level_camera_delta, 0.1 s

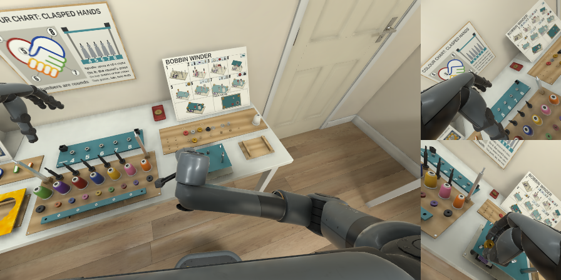R -88 553 295, 0 100 0, -30 0 95, 17, tips 17 30 123, 25 63 124, 6 63 125, -14 43 56. L -435 321 318, -1 100 0, 9 0 -100, 96, tips 17 13 122, 29 -106 123, 6 -107 125, -18 -107 121. Base. Head -5 52. Camera 645, 0 79 62, 100 0 0

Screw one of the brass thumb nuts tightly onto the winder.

R494504498500500500485t501513496i499493498m500493497r500500500 L500500500 B500500500 E499500
